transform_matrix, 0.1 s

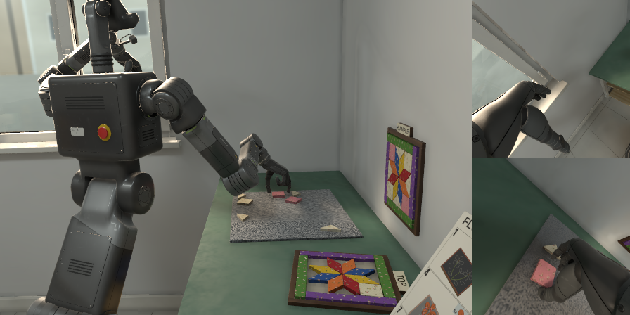R 490 -387 34, 0 0 -100, 37 -93 0, 42, tips 15 8 125, 15 86 126, 6 44 74, -10 40 66, -21 39 59. L 389 200 478, 0 0 -100, -100 0 0, 96, tips 15 12 123, 21 -106 124, 4 -106 125, -13 -107 122, -28 -104 102. Base. Camera -929 -822 527, 89 39 -23, 39 -92 -4
right matrix: 0.928 0.373 0.002 0.490 0.373 -0.928 -0.003 -0.387 0.001 0.003 -1.000 0.034; gripper: 0.042; thumb: 0.015 0.008 0.125; index: 0.015 0.086 0.126; middle: 0.006 0.044 0.074; ring: -0.010 0.040 0.066; little: -0.021 0.039 0.059
left matrix: 0.001 -1.000 0.001 0.389 -1.000 -0.001 -0.002 0.200 0.002 -0.001 -1.000 0.478; gripper: 0.096; thumb: 0.015 0.012 0.123; index: 0.021 -0.106 0.124; middle: 0.004 -0.106 0.125; ring: -0.013 -0.107 0.122; little: -0.028 -0.104 0.102
base: 0.000 0.000 0.000

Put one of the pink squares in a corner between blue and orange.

right matrix: 0.928 0.374 0.002 0.490 0.374 -0.928 -0.003 -0.387 0.001 0.004 -1.000 0.025; gripper: 0.037; thumb: 0.015 0.012 0.125; index: 0.015 0.084 0.126; middle: 0.007 0.044 0.073; little: -0.022 0.039 0.059
left matrix: 0.001 -1.000 0.003 0.389 -1.000 -0.001 -0.002 0.200 0.002 -0.003 -1.000 0.478
